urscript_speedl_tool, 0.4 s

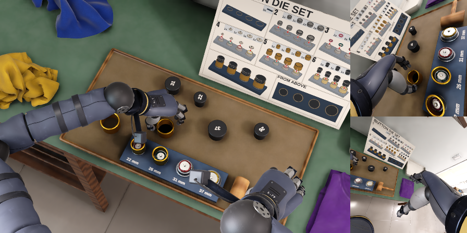R 155 925 244, 0 100 0, 65 0 76, 96, tips 15 -12 123, 21 106 124, 4 106 125, -13 107 122, -28 104 102. L -31 1263 542, 0 100 0, -94 0 -33, 56, tips 15 -11 125, 24 -82 126, 7 -83 125, -10 -40 65, -21 -39 59. Camera 1321, 0 91 41, 100 0 0

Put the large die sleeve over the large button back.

speedl(in_tool([0.000, 0.000, 0.000, 0.00, 0.00, 0.00]), a=5) # right
rq_move(0) # right
set_thumb([0.000, 0.000, 0.000]) # right
set_index([0.000, 0.000, 0.000]) # right
set_middle([0.000, 0.000, 0.000]) # right
set_ring([0.000, 0.000, 0.000]) # right
set_little([0.000, 0.000, 0.000]) # right
speedl(in_tool([0.000, 0.000, 0.051, 0.00, 0.00, 0.00]), a=5) # left
rq_move(147) # left
set_thumb([0.000, -0.010, 0.000]) # left
set_index([0.000, 0.014, 0.000]) # left
set_middle([0.000, 0.013, 0.000]) # left
set_ring([0.000, 0.000, 0.000]) # left
set_little([0.000, 0.000, 0.000]) # left
